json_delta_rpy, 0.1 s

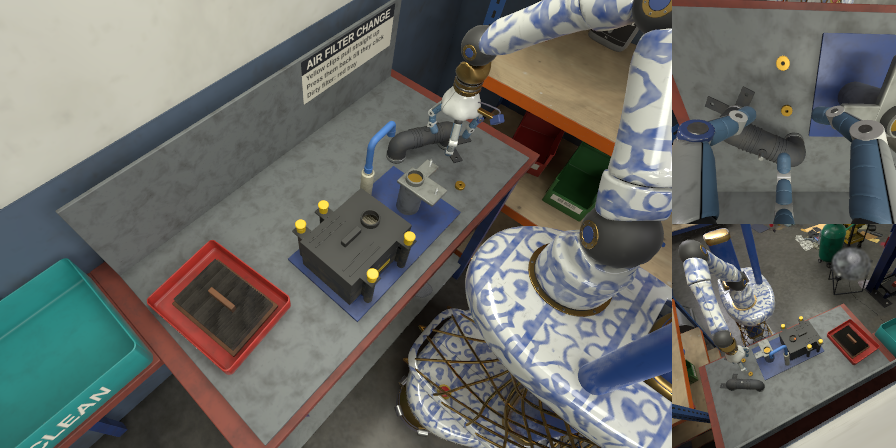R 452 -153 974, -1 1 -100, 48 88 0, 72, tips 0 -44 147, 38 22 147, -38 22 147. Base. Camera 161 575 1725, 36 -39 -85, -73 -69 1

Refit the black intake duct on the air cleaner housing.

{"arm": {"position": {"x": 7.5, "y": -20.7, "z": -4.4}}}
